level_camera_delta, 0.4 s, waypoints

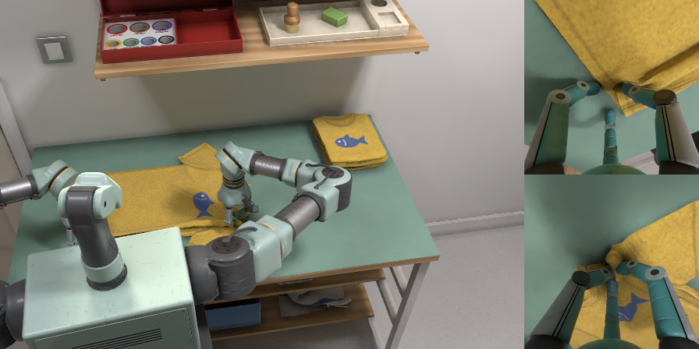R -67 1190 1028, 0 100 0, -99 0 -16, 4, tips 0 -1 145, 13 8 143, -13 9 145. L -479 1196 960, 10 100 1, 98 -10 16, 42, tips 0 26 146, 24 -14 146, -28 -19 146. Base. Camera 1993, 1 70 71, 100 -1 0

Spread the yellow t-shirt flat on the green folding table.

R500500501501500501512t500522483i479487485m528483479 L509503502501500499491t500492500i494504500m498502500 B500500500
